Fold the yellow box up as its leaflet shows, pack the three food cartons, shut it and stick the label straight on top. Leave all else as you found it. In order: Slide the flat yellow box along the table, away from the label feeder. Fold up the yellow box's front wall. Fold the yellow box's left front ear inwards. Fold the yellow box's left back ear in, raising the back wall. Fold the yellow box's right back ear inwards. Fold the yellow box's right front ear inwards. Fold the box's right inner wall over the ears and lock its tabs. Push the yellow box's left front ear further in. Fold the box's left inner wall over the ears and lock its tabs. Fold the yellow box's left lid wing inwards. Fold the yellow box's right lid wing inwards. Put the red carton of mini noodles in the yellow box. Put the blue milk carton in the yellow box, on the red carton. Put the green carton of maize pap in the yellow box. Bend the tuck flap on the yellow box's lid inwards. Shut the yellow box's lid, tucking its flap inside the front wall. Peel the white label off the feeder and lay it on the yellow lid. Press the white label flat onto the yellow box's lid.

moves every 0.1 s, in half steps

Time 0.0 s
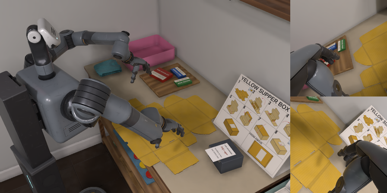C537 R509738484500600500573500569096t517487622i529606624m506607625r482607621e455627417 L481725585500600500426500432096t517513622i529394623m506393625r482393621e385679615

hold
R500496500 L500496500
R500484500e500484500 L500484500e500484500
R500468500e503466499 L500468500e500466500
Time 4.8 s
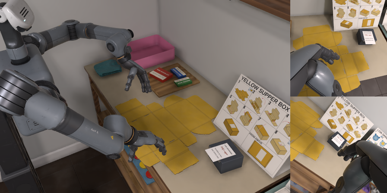C537 R487712440500600501588500547096t517487622i529606623m506607625r482607621e417601390 L480697518497569428427449454096t517513622i529394623m506393625r482393621e398660602

L494450442415462526500e475526510
L503438454410456533500e477528507
L516426472404452539500e475530506
L529420495401448544500e469530508
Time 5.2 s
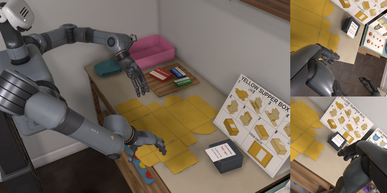C537 R487712440500600501588500547096t517487622i529606623m506607625r482607621e417601390 L482680508518509402458411484096t517513622i529394623m506393625r482393621e393665603

L543420522398442551500e467530507
L552428552395440557500e465532506
L561444579395438561500e463532505
L568466605393438564500e465532504
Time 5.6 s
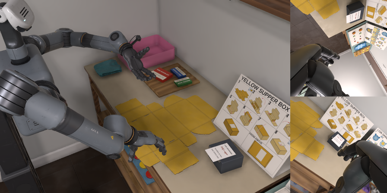C537 R487712440500600501588500547096t517487622i529606623m506607625r482607621e417601390 L496664523567460437493413548096t517513622i529394623m506393625r482393621e386671605

L566494627390438568500e463530502
L561526643391436570500e461530501
L549556650393436572500e462528500
L532588651394438570500e462526500
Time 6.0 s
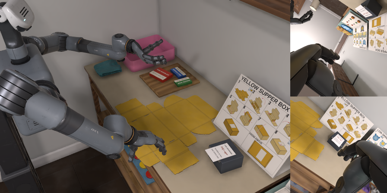C537 R487712440500600501588500547096t517487622i529606623m506607625r482607621e418601390 L510673557599484506490473596096t517513622i529394623m506393625r482393621e378676605

L513612643397438569500e462524500
L491632629402438568500
L473642613406438566500
L455650597409436565500
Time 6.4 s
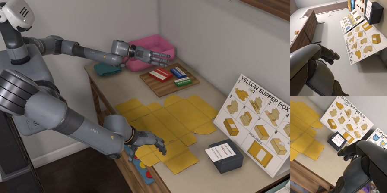C537 R487712440500600501588500547096t517487622i529606623m506607625r482607621e418601390 L506705585578551536445527579096t517513622i529394623m506393625r482393621e370681605

L433656583411432565500
L419650567418430562500
L416632551432432554500
L419606538447438547500
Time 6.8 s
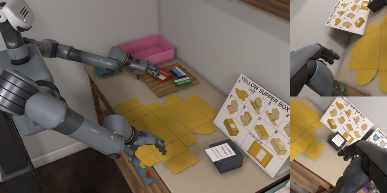C537 R487712440500600501588500547096t517487622i529606623m506607625r482607621e418601390 L487737598529593521406525523096t517513622i529394623m506393625r482393621e363685604

L424584530460444541500
L433566524470450533500
L442552517477456528500e481520488
L451540514483464523500e485518490
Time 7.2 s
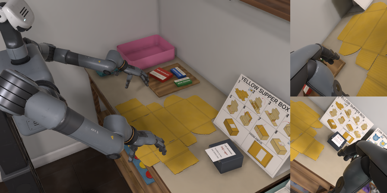C537 R487712440500600501588500547096t517487622i529606623m506607625r482607621e418601390 L472751602501600504401502484096t517513622i529394623m506393625r482393621e358689601

L460530510488474516500e490510494
L471520508492482512500e493506496
L482510505495488508500
L494506501498494503500
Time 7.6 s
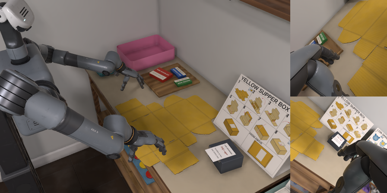C537 R487712440500600501588500547096t517487622i529606623m506607625r482607621e418601390 L466755603494600498404493471096t517513622i529394623m506393625r482393621e356691600

hold
L500500500
hold
hold
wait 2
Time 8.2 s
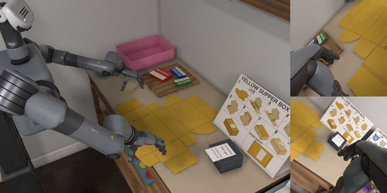C537 R487712440500600501588500547096t517487622i529606623m506607625r482607621e418601390 L466755603493600498404493471096t517513622i529394623m506393625r482393621e356691600

R503500502
R513500506502498497500
R523500512502494494500
R531502518503492492500
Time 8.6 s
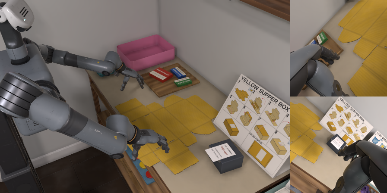C537 R491712442503600501587497549096t517487622i529606623m506607625r482607621e420602389 L466755603494600498404493471096t517513622i529394623m506393625r482393621e356691600

R543502522505492489500
R553500529505492484500e540536478
R561502534504492483500e546542477
R568504539505492482500e553552477
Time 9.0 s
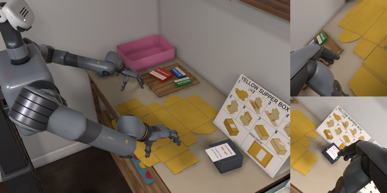C537 R504712449513599506583486555096t517487622i529606623m506607625r482607621e429610384 L466755603494600498404493471096t517513622i529394623m506393625r482393621e356691600

R573504542506494480500e556560479
R578504545504496479500e560568481
R581508547503498481500
R581512547502502482500
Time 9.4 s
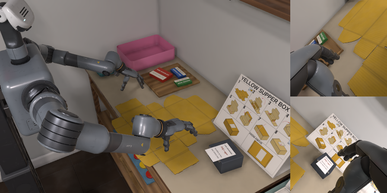C537 R521713459527596509578473556096t517487622i529606623m506607625r482607621e442624380 L466755603494600498404493471096t517513622i529394623m506393625r482393621e356691600

R578518545501504484500
R574522545501506487500
R566528545500510493500e552598514
R557538541497512498500e546602520
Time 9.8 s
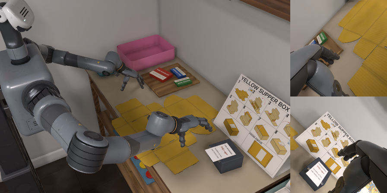C537 R537719468534594507579468552096t517487622i529606623m506607625r482607621e454645382 L466755603494600498404493471096t517513622i529394623m506393625r482393621e356691600

R546548539495510504500e538600526
R533554538495508508500e532600535
R521560537494508513500e526596541
R508566536494506517500e518590542
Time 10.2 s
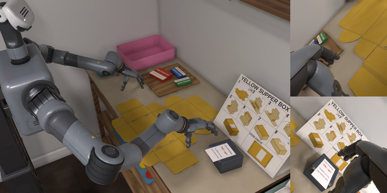C537 R543730475527596502584475548096t517487622i529606623m506607625r482607621e462666389 L466755603494600498404493471096t517513622i529394623m506393625r482393621e356691600

R497566538493504522500e513582544
R487564539495500523500e507576545
R480560539495498523500e502566542
R475554536496496521500e500556540
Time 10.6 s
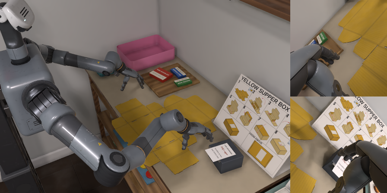C537 R540746485508600497587494549096t517487622i529606623m506607625r482607621e464683399 L466755603493600498404493471096t517513622i529394623m506393625r482393621e356691600

R474546533497496519500e497546534
R474538526498496518500e496536528
R479528522500496514500e497528524
R484520518501496510500e496520517
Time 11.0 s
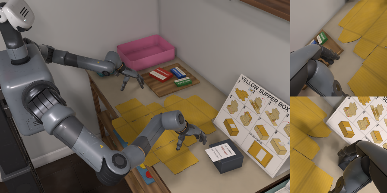C537 R534754490495600497585506552096t517487622i529606623m506607625r482607621e463691406 L466755603494600498404493471096t517513622i529394623m506393625r482393621e356691600

R490510508500498504500e499510509
R496502502e499502502
R499500502
hold
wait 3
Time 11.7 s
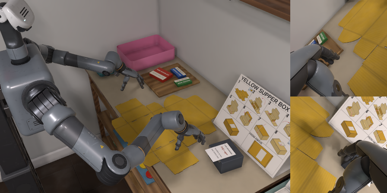C537 R533755491494600496585507552096t517487622i529606623m506607625r482607621e463692407 L466755603493600498404493471096t517513622i529394623m506393625r482393621e356691600

Lm500501500
Lm500515500r501508501
Lm500547486r503537497
Li500501500m500555466r505562472
Lm500542454r504554451
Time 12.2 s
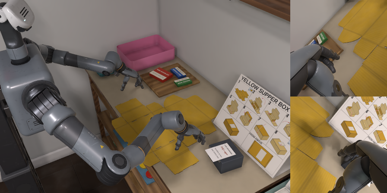C537 R533754491494600496585507552096t517487622i529606623m506607625r482607621e463692407 L466755603494600498404493471080t517513622i529394624m506438610r485433616e356691600

Lm500518465r502528454
hold
hold
Lr500499495
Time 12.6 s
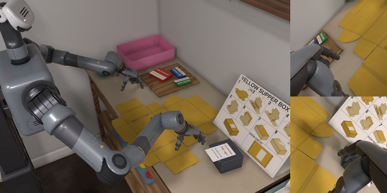C537 R533754491494600496585507552096t517487622i529606623m506607625r482607621e463692407 L466755603494600498404493471071t517513622i529395624m506456576r487461570e356691600

Rm500499500 Lm500500499
Rm500485500r501492501
Rm500453486r503463497
Ri500499500m500445466r505438472
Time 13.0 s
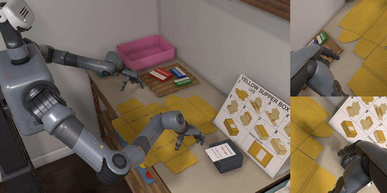C537 R533754491494600496585507552096t517487622i529606623m506597625r483601622e463692407 L466755603493600498404493471071t517513622i529395624m506456575r487459567e356691600

Rm500458454r504447451
Rm500482465r502473455
Rr500494476
hold
